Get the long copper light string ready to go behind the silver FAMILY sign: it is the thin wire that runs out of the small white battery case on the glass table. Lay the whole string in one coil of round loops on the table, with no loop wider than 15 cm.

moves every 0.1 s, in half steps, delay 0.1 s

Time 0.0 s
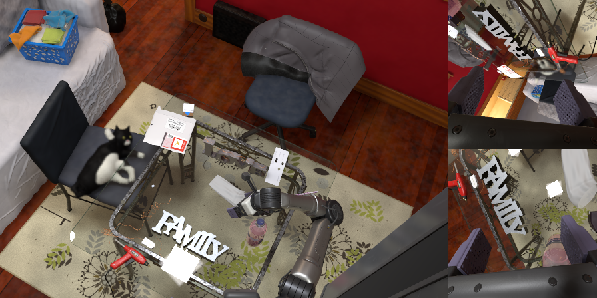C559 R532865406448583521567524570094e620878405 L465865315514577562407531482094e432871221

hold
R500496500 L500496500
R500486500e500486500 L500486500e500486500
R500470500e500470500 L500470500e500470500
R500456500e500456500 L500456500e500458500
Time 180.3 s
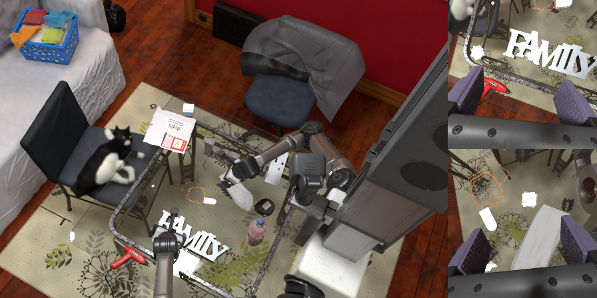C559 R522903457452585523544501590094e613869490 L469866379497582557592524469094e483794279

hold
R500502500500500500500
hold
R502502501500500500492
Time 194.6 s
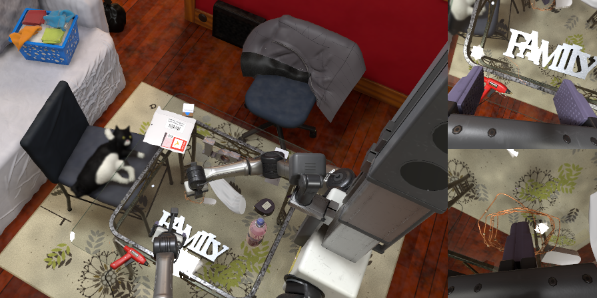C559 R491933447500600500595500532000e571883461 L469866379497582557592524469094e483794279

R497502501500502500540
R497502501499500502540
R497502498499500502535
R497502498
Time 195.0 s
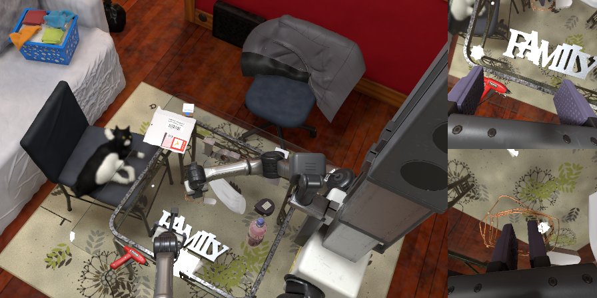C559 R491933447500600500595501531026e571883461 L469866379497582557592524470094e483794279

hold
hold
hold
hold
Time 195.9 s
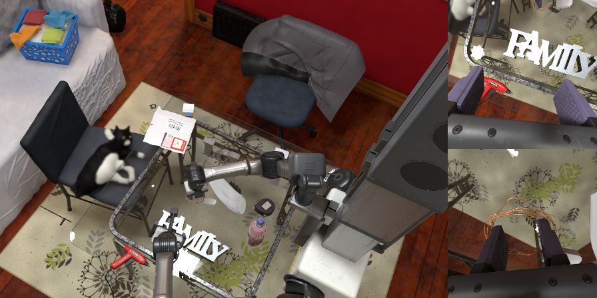C559 R491933447500600500595500532034e572883461 L469866379497582557592524469094e483794279

R500502500501500498492
R500498500
R500492500
R500478500
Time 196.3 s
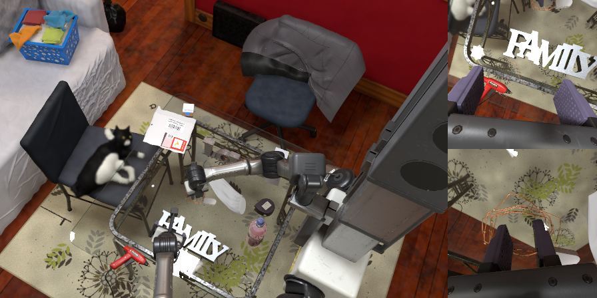C559 R491933447501600500595499532024e572883461 L469866379497582557592524470094e483794279

R499466502500500500540
R499458502502494504540
R502456504506488506540
R505458503508480510540
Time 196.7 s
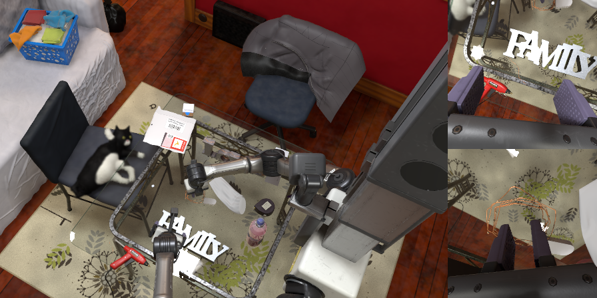C559 R491926447499600502594501535024e572881464 L469865379497582557592524469094e483794279

R506460506512476512540
R508462507512472514540
R508462507514470515540
R508462507514468515540
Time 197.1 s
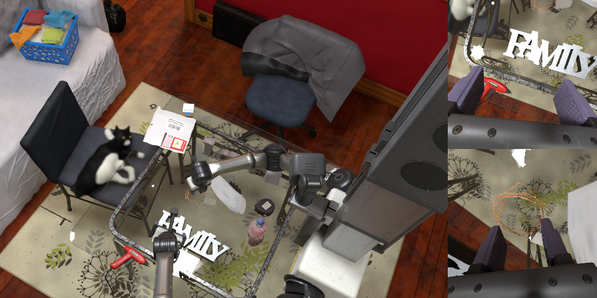C559 R493917448489599509586505551057e576878470 L469866379497582557592524469094e483794279

R508462507515468514533
R508462507513470513500
R507464504512470514500
R506462506512470514500
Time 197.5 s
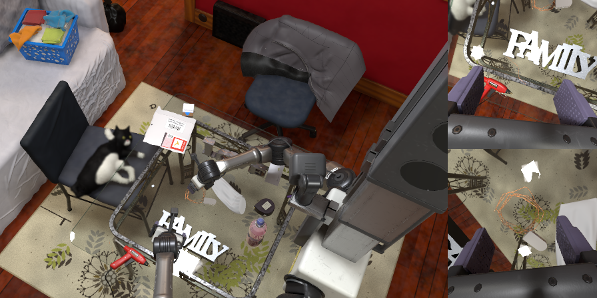C559 R494909449476596515571507570093e581875476 L469866379497582557592524469094e483794279

R508462507514470515500
R509462505514470515500
R509462505514470515500
R507460504515468514500
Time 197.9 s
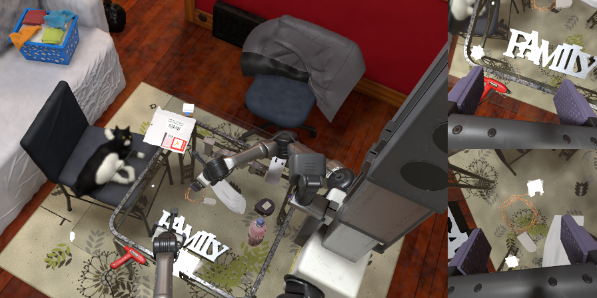C559 R496901451461591518553506584094e586871481 L469866379497582557592524469094e483794279

R507460504513468513500
R507464504512472514500
R507470504511476513500
R503480502508484507500
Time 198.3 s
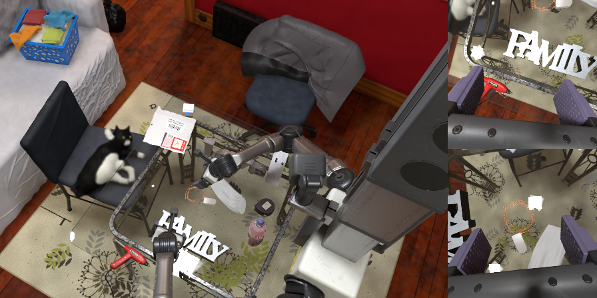C559 R498893451449584517533502594094e591867486 L469866379497582557592524470094e483794279

R502488501504490505500
R500494500
hold
hold
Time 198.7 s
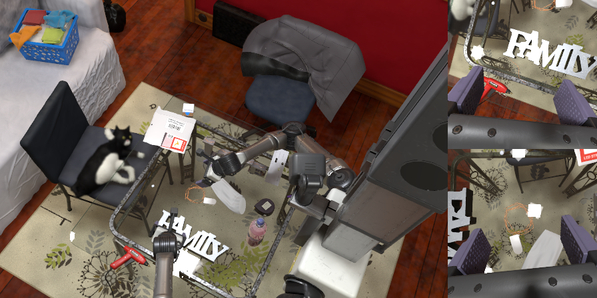C559 R498891452445582516527500596094e592866487 L469866379497582557592524470094e483794279

hold
hold
hold
hold
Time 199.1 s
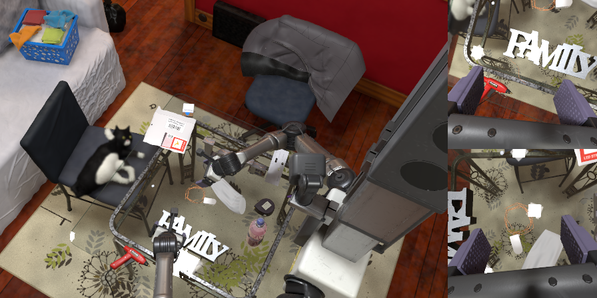C559 R498891452445582516527500596094e592866487 L469866379497582557592524470094e483794279

hold
hold
hold
hold
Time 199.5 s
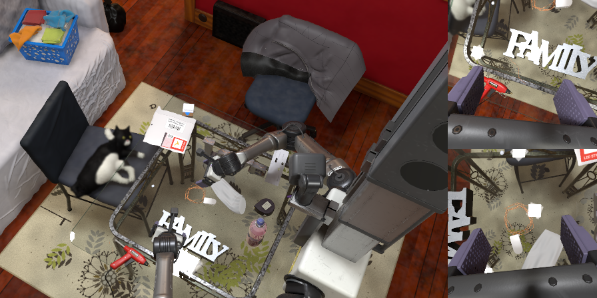C559 R498891452445582516527500596094e592866487 L469866379497582557592524469094e483794279

done
